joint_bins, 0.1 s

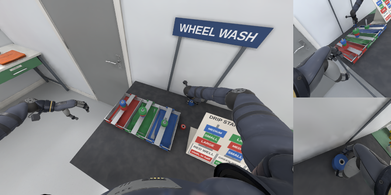R joints 68 37 -112 52 56 -64 130, 601 -469 18, 11 0 -99, 1 -100 0, 51, tips 15 12 125, 24 78 126, 6 78 125, -10 41 60, -21 40 54. L joints 42 64 -55 75 130 -64 -70, 504 343 167, -10 -34 -93, -50 83 -25, 60, tips 15 -9 124, 21 -84 125, 4 -84 125, -13 -84 122, -27 -86 109. Torso joints 847. Base. Head -8 50. Camera 126 -10 714, 64 -9 -77, -14 -99 0

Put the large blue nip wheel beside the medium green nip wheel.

128 128 128 128 128 128 128 96 128 129 128 128 128 128 128 129 128 128 129 126 128 128 127 128 128 128 128 128 128 128 158 128 128 128 128 128 128 128 128 128 128 128 128 128 128 128 128 128 128 128 128 128
